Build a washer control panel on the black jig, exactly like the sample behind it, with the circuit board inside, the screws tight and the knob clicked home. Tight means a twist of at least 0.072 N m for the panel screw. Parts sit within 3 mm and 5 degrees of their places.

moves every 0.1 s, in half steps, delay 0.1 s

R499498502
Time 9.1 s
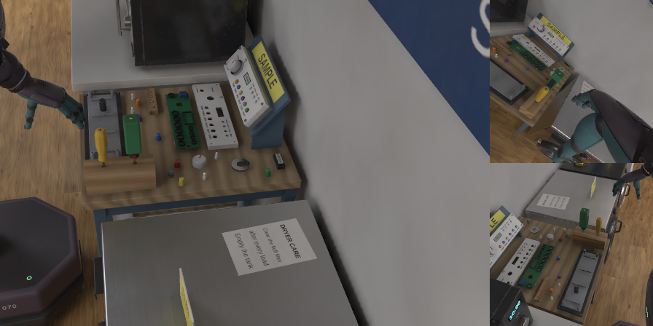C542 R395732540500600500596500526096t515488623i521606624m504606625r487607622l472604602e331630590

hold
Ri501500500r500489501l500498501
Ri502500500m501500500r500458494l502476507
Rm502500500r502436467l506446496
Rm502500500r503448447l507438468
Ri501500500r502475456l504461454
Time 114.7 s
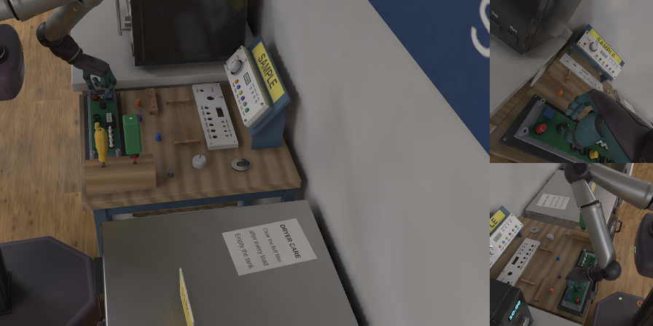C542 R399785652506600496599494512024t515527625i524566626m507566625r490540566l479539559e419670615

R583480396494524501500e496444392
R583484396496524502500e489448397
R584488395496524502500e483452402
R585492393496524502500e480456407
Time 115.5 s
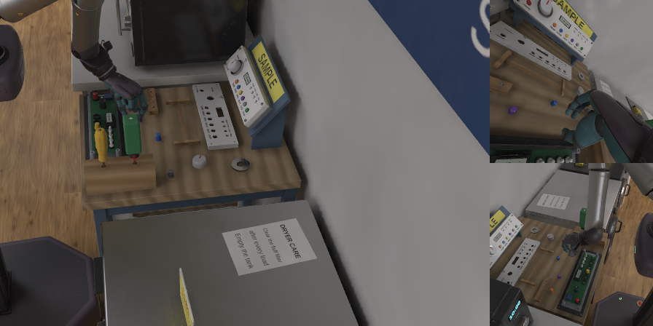C542 R427781618501599489599497485025t515527625i524566626m507567625r490540566l479539559e415654582

R586510396496524502500e487494449
R583516396496524502500e493504458
R582524398496524502500e500516462
R578538405496522502500e508532468
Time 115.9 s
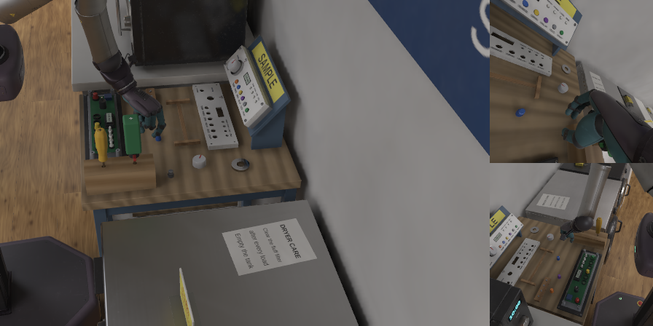C542 R443783598497599487595499469025t515527625i524566626m507567625r490540566l479539559e412652572

R572550410496522502500e516548475
R556558429496520502500e522556483
R537558452496516502500
R518548476499510502500
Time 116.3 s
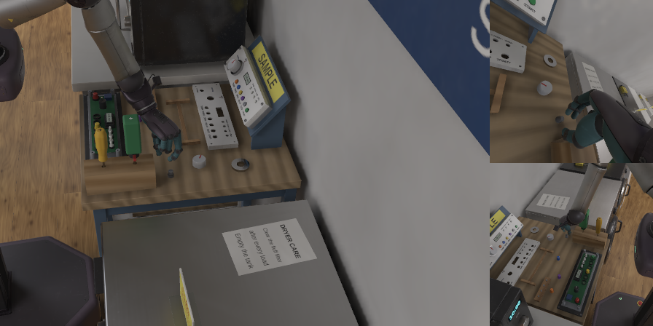C542 R456791582493599485590500457025t515527625i524566626m507567625r490540566l479539559e414659567

hold
R501510498
hold
hold
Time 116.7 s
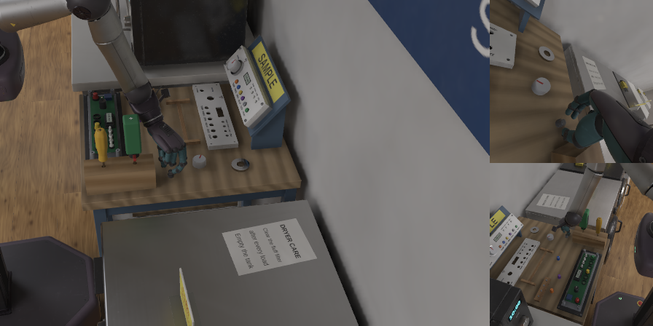C542 R459797579491599485588501453025t515527625i524566626m507567625r490540566l479539559e417665567

hold
R498498499
hold
hold
R499498502
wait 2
R498498499
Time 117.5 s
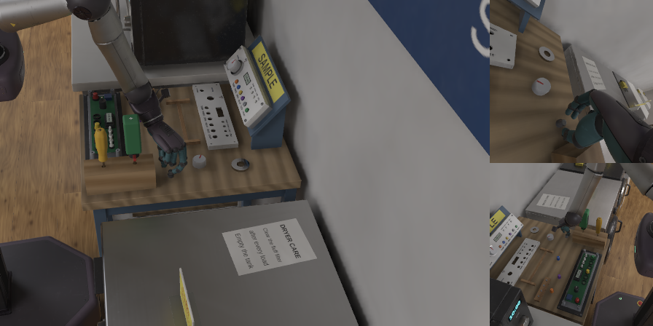C542 R459797579492599485588500453025t515527625i524566626m507567625r490540566l479539559e417665567

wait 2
R498504499498502499500
R499512502
R499522502
R499528502
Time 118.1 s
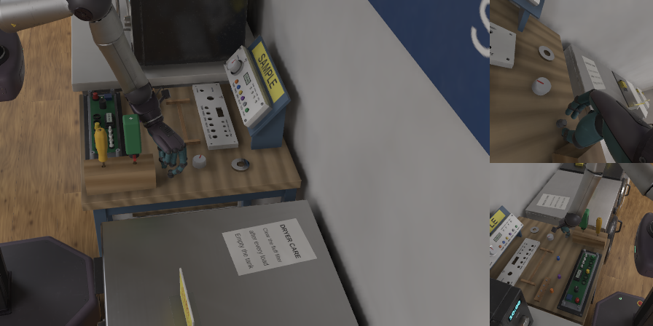C542 R459798579492598485588500452025t515527625i524566626m507567625r490540566l479539559e417666568

R498522499
R498512499
hold
Rt500506500i500494500m500495500
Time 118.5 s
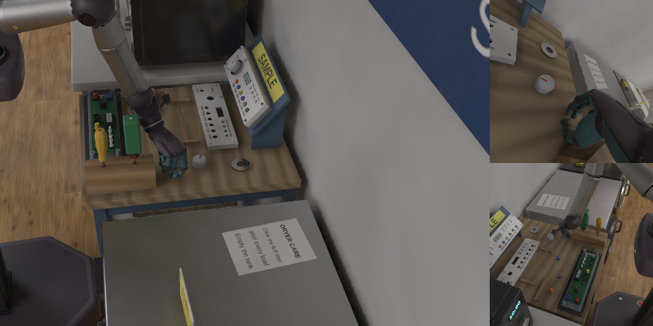C542 R459802579492598484588500452025t515527625i524566626m507567625r490540566l479539559e419669568

hold
Rt500506500i500494500m500495500
Rt500506500i499494500m500494500
Rt500505500i500494500m500494500
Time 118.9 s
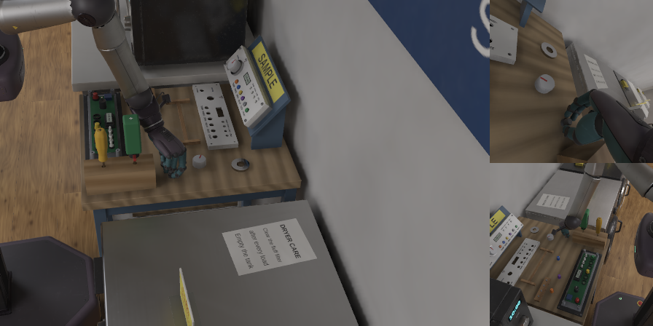C542 R459802579492598484588500452013t515533625i524560626m507562626r490540566l479539559e419669568

Rt500505500i500494500m500494500
Rt501501499i500499499m500494499
Rt501505498i499497499m500498499
Rt501508497i499496498r500501498l500500498
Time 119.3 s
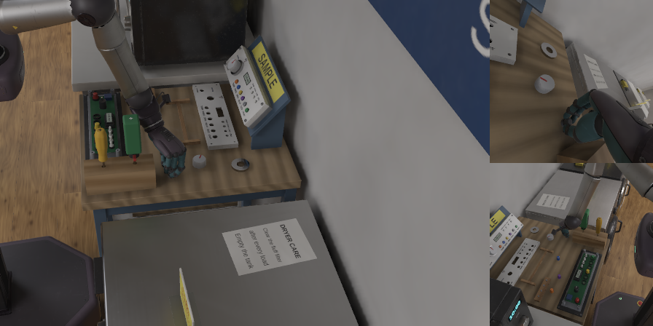C542 R459802579492598484588500452008t515534625i524557626m507556626r490540566l479539559e419669568

Ri499496499r500500497
Rt500507499l500500497
Rt501506499m499497499r500500497
hold
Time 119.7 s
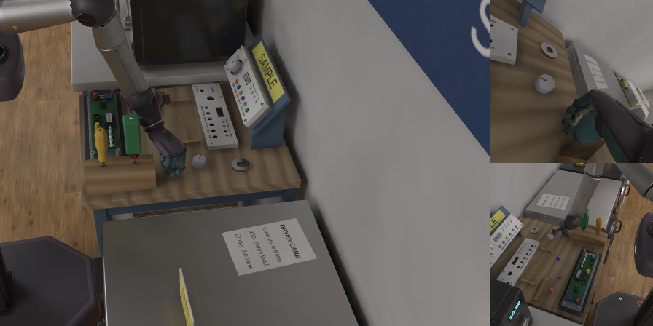C542 R459802579492598484588500452007t514535625i524557626m507557626r490540563l479539557e419669568

Rl500501499
hold
R497490501m500498499r499501499l500501499
R496476502500498500500
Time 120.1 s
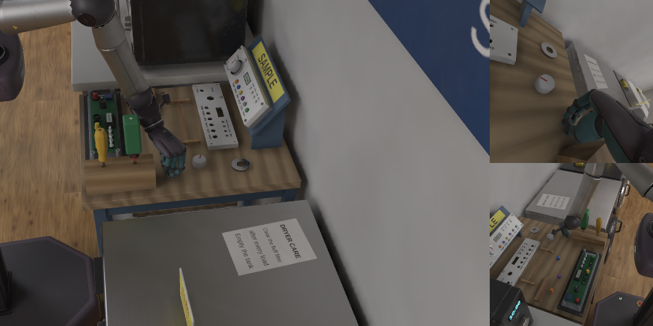C542 R459802579492598484588500452006t514535625i524557626m506557626r490540562l478540556e419669568

R486458515500494500500
R469446535500486500500e483448508
R448442557500480500500e483446513
R427444572500476500500e483450520
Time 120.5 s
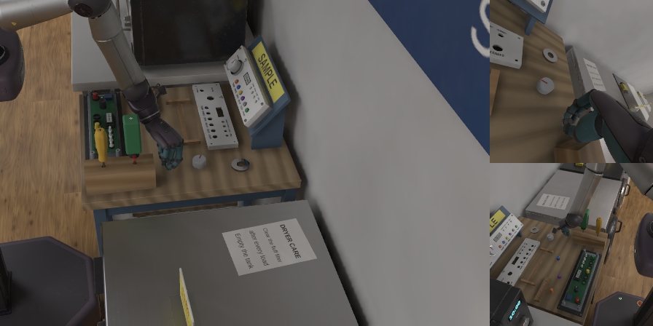C542 R456795583493598484590500457006t514535625i524557626m506557626r490541561l478541555e417664569

R409452578500474500500e485458524
R397462575500472500500e490468527
R389470570500472500500e496478526
R382478561500472500500e502490527
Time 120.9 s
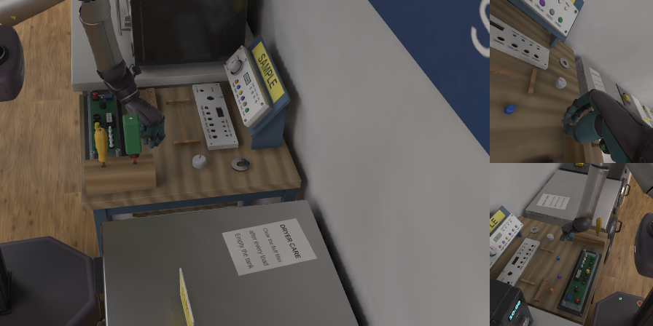C542 R441787596496598483596499471006t514535625i524557626m506557626r490541561l478541555e414656572

R376486552500472500500e509506527
R372494543500472500500e517522529
R371508533502474501500e528546531
R376522522502474501500e536576534
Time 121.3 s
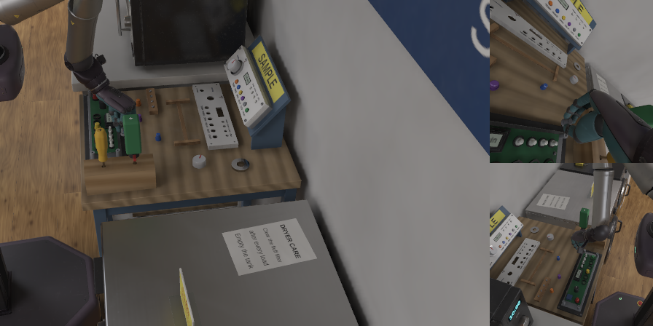C542 R420785605499598482599499488006t514535625i524557626m506557626r490541561l478541555e415656577

R396536513500476500500e542588535
R426544506500480500500e534592533
R458540502500488500500e524568522
R479526499e513542506
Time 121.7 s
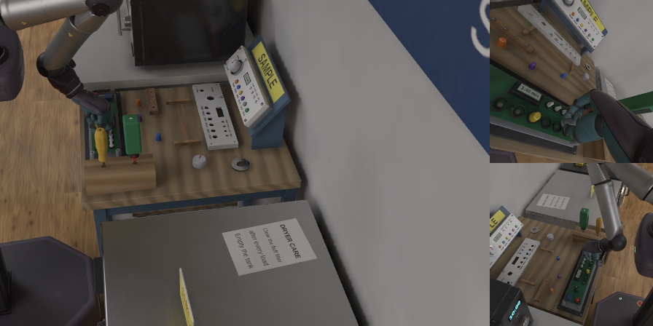C542 R403791608501598483600499501006t514535625i524557626m506557626r490541561l478541555e422670583

Re506516499
R497502498
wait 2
R501500498503500499500
R499504497507500497500
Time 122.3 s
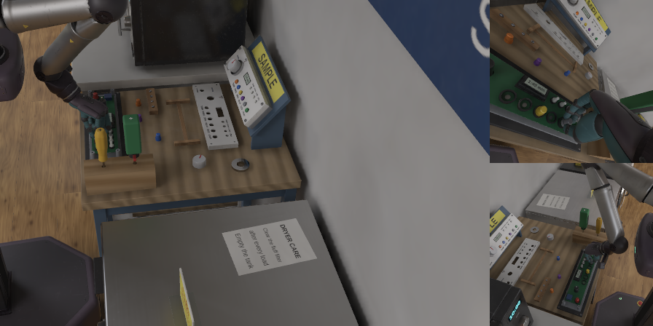C542 R402793607501598483600499503006t514535625i524557626m506557626r490541561l478541555e423675584

R499510497
R499514497
hold
R498506499
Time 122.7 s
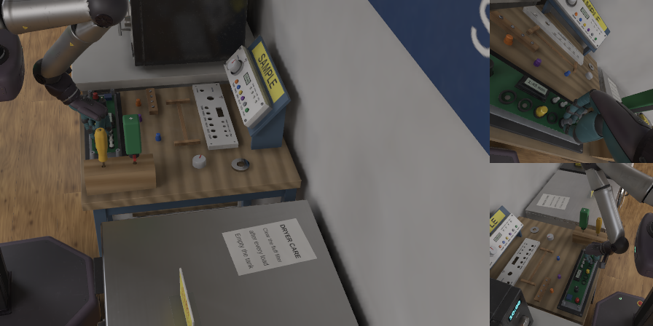C542 R402794607502599485600498503006t514535625i524557626m506557626r490541561l478541555e423677583

hold
R498500499
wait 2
Rt500503499i499498499m500499499
Rt500499500i500499500m500499500
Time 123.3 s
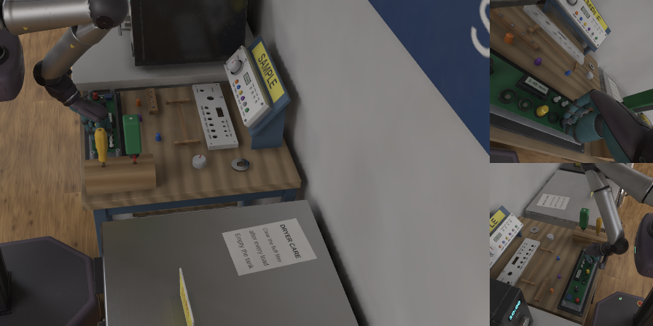C542 R402795607502599485600498503006t514535625i524557626m506557626r490541561l478541555e424678583

Rt500498500i500502500m500502500
Rt500496500i500504500m500505500
Rt501493500i500509500m500509500r500500501l500500501
Rt501494500i500508500m500507500r500500502l500499502
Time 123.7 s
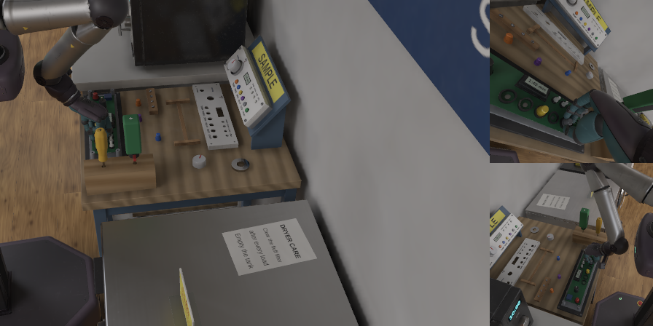C542 R402795607502599485600498503011t514533625i524559626m506559626r490541561l478541555e424678583

Rt501497500i500504500r500499503l501498503
Rr500499503l501499503
Rm500499500r500500502
Rm500499500r500500502
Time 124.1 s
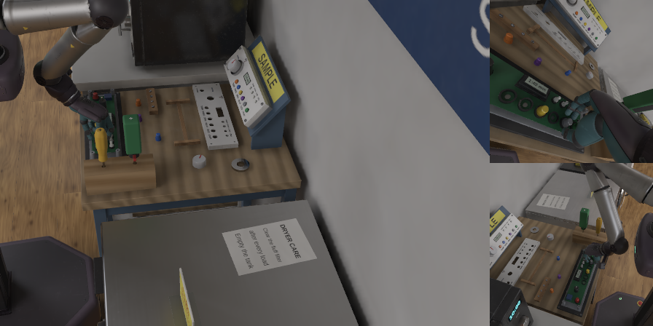C542 R402795607502599485600498503022t515528625i524565626m506566626r490540564l479539558e424678583

R498490499l500500501
R498476499
R508466503500496500500t500499500i500501500m500502500
R526464507500492500500
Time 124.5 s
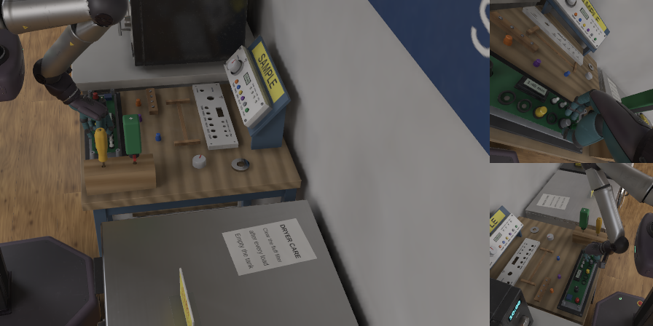C542 R403793607502599485600498503022t515528625i524565626m506565626r490540566l478539559e423677583

R558472517500486500500
R591484528499480502500e473422495
R615496538499474502500e475432499
R627504541497470501500e481452505
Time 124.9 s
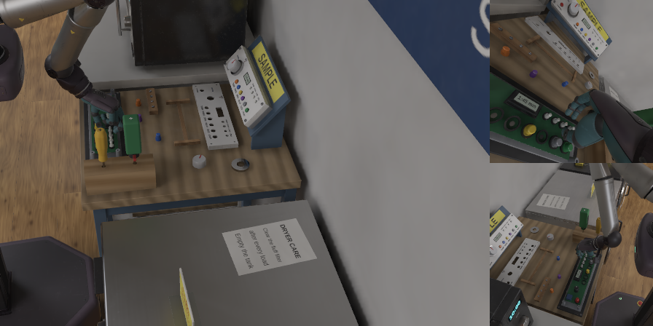C542 R414789611503599485599499512024t515527625i524566626m506567626r490540566l478539560e420665582

R629514542497470501500e489474510
R627522541497470501500
R610528535497474501500
R584532524498478499500
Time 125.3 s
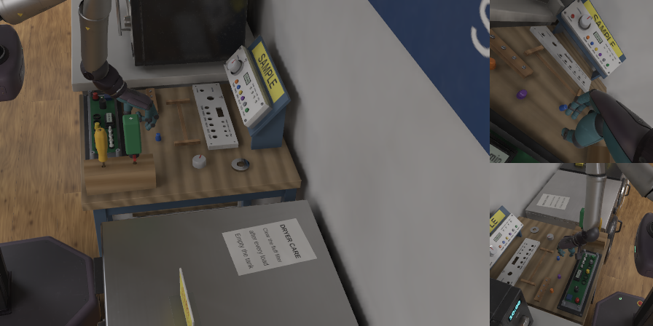C542 R436792618505599484596500529024t515527625i524566626m506567626r490540566l478539560e417659584

R552528515500486500500
R525518506501492498500
hold
hold
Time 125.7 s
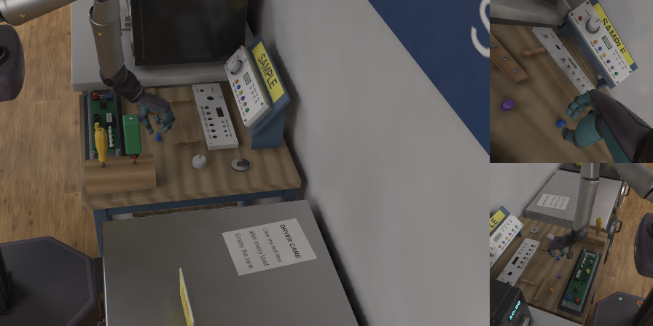C542 R445797621506598484593500537024t515527625i524566626m506567626r490540566l478539560e419662586

hold
hold
R500506500
R500514500
R500524500
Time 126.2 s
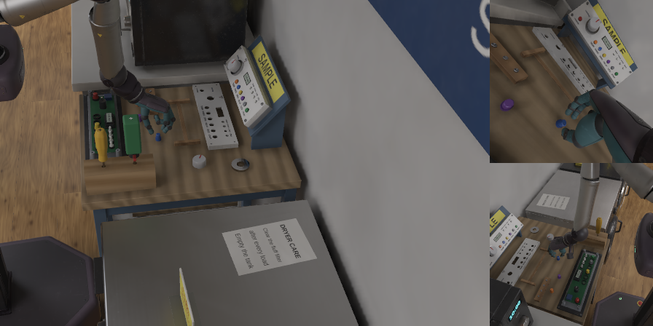C542 R445797621507598484593500537024t515527625i524566626m506567626r490540566l478539560e419663586

R498528499500502500500
R498522499
R498512499
R498504499500500500500
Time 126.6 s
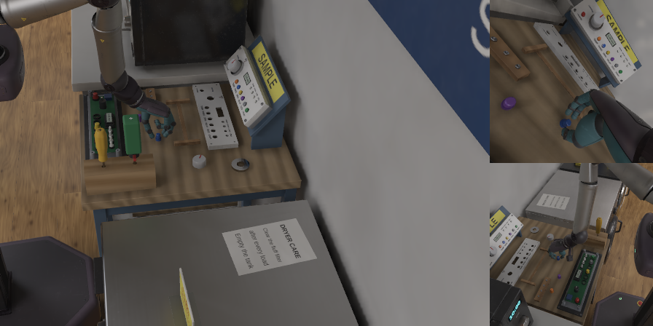C542 R446801621506598484593500537024t515527625i524566626m506567626r490540566l478539560e421667586

Rt500507500i500493500m500494500
hold
Rt500507499i500493499
Rt500507499i500492499m500494499
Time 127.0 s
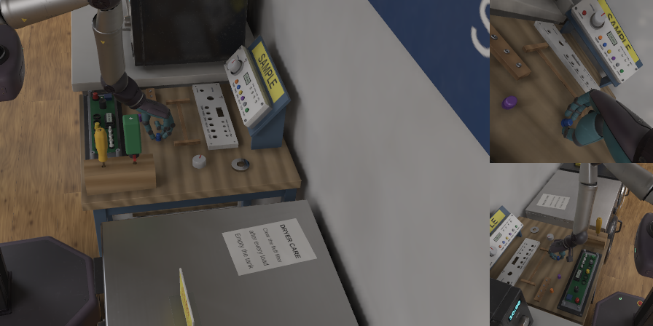C542 R446802621506598484593500537015t515532625i524562626m506562626r490540566l478539560e421668586

Rm500494500
Rt500499500i499500500
Rt500501500i499498500m501500500
Rt501506498i499497499m500499499r500500499l501500499
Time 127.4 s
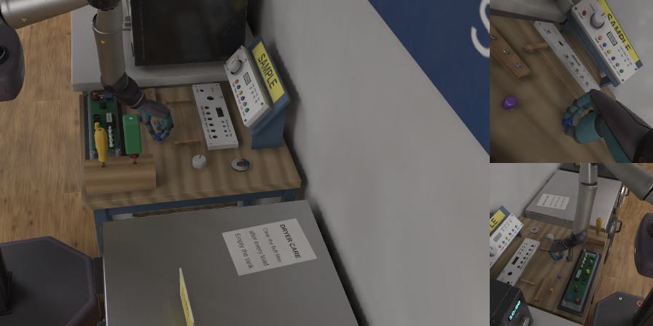C542 R446802621506598484593500537007t515534625i525557626m506557626r490540566l478539560e421668586

Rm500500499r500500497l501500497
Rt501507498i499496499m500498499
Rr500500497
Rt500505499r500501498l500501498
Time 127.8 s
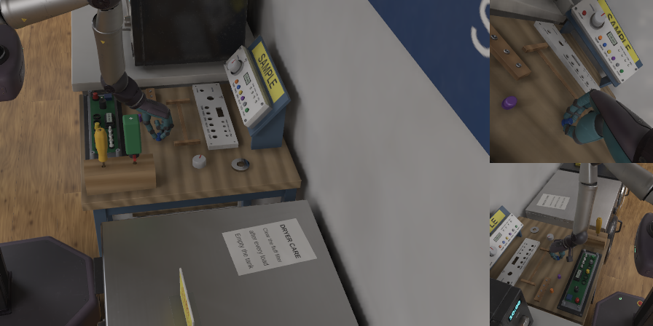C542 R446802621506598484593500537007t515535624i524557626m506558625r490540563l479539557e421668586

Rr500501498
hold
hold
R498484499500498500500
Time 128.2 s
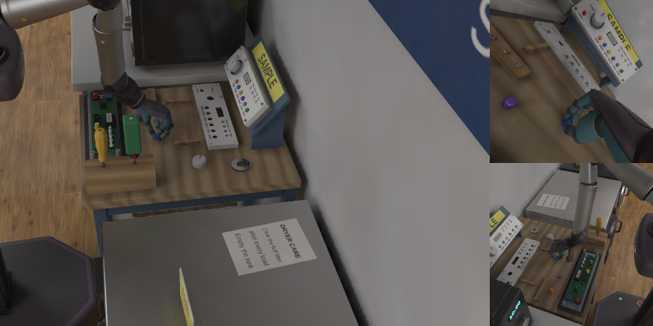C542 R446802621506598484593500537007t515535625i524556626m507558625r490541561l479540555e421668586

R493468500500494500500e489470491
R472450504500484500500e482454484
R445444508500474500500e478450479
R419446513500464500500e478454479
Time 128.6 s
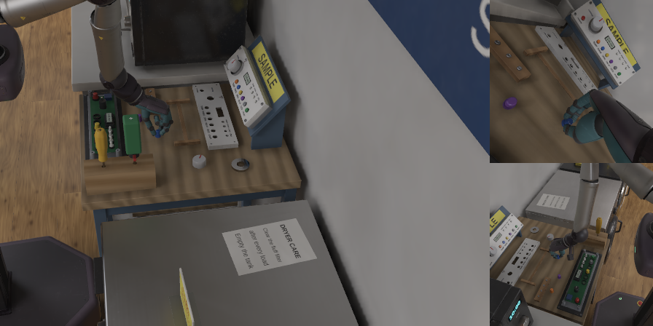C542 R444798621507598484592500540007t514535625i524556626m507558625r490541561l479540555e420664585

R400454518500460500500e482464480
R387466519500458500500
R382474519500456500500
R381484521500456500500
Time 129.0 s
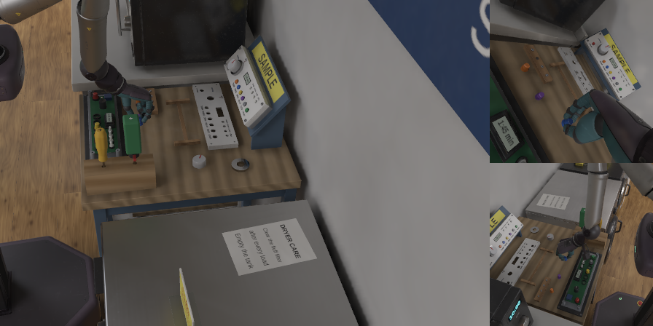C542 R429789624511598486581500559007t514535625i524556626m507558625r490541561l479540555e416657582

R381492521502456501500
R384506520502458501500e517536506
R391516517502460501500e523552512
R416528514500466500500e525560513
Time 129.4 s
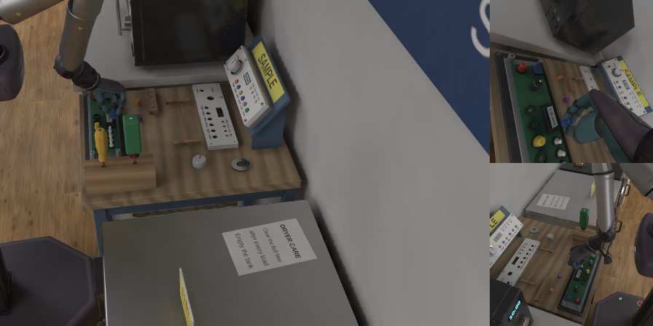C542 R409788628514598489562500578007t514535625i524556626m507558625r490541561l479540555e417659582

R445532508500474500500
R472526504
hold
hold
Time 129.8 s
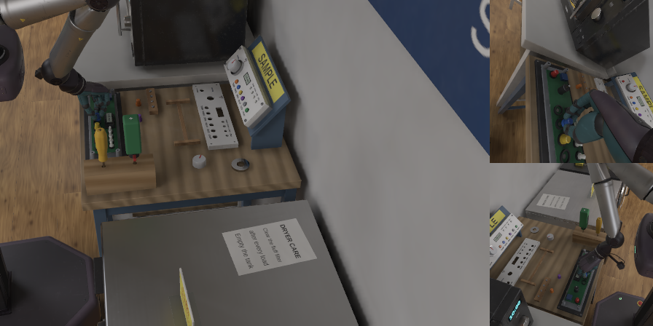C542 R398793630516598492548500588007t514535625i524556626m507558625r490541561l479540555e421668584

hold
hold
R501500494511500505500
R501500491521500508500
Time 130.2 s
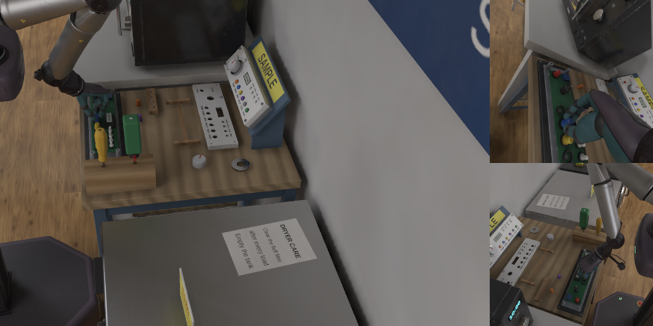C542 R397793630515598492548500588007t514535625i524556626m507558625r490541561l479540555e421669584

R502500489521500508500
R500500493
R499504497
R499508502
